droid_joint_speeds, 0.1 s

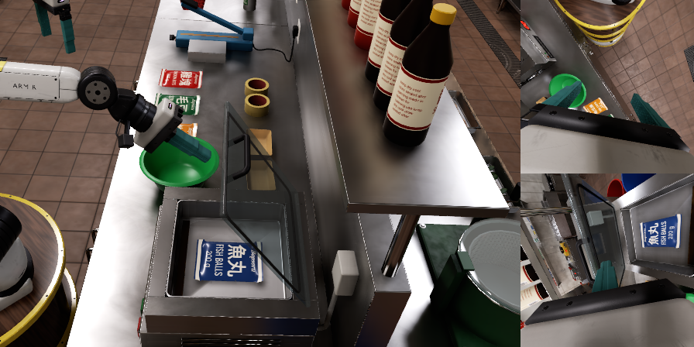R joints 59 -21 27 113 -17 30 -66, 480 -453 488, 56 -56 -61, -43 43 -80, 0. L joints -12 7 -2 73 -9 102 9, 495 155 502, 0 0 -100, 0 100 0, 110. Camera -106 -1097 1224, 57 47 -67, 69 -72 8

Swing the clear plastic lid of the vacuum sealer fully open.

[0.25, 0.31, 0.22, -0.17, -0.25, -0.20, 0.21, 1.00, 0.00, -0.01, 0.00, 0.01, 0.00, 0.00, 0.00, 0.00]
